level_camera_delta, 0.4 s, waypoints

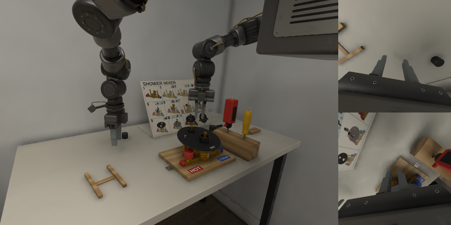R 149 246 792, 0 100 0, 99 0 -15, 18. L -199 325 671, 0 100 1, 4 -1 100, 44. Base. Camera 386, 1 29 96, 100 -4 0

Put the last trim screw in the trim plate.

R585517599500501500500 L500500500 B500500500
